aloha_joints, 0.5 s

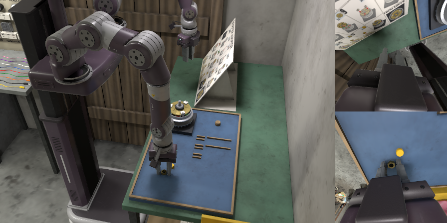R joints 15 59 27 92 1 2 -111, 393 -279 884, 0 0 -100, 100 9 0, 29. L joints 10 26 29 108 0 18 -45, 388 247 1053, -1 0 -100, -57 -82 0, 22. Torso joints 896. Base. Camera 601 -1057 1849, -18 74 -65, 98 22 -2
[0.177, 0.453, 0.498, 1.889, -0.004, 0.307, -0.780, 0.23, 0.265, 1.032, 0.465, 1.603, 0.013, 0.040, -1.940, 0.31, 0.896, 0.000, 0.000, 0.000]

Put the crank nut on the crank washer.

[0.177, 0.453, 0.498, 1.889, -0.003, 0.308, -0.781, 0.23, 0.265, 1.039, 0.464, 1.597, 0.013, 0.041, -1.939, 0.11, 0.896, 0.000, 0.000, 0.000]
